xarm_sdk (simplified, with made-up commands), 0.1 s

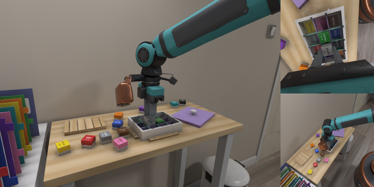R 668 164 54, -1 0 -100, -99 15 0, 32. Camera 234 505 294, 80 -54 -27, -56 -83 1
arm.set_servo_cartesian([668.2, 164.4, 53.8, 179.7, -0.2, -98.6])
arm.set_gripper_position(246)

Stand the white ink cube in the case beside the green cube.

arm.set_servo_cartesian([668.1, 164.5, 38.5, 179.8, -0.2, -98.6])
arm.set_gripper_position(184)
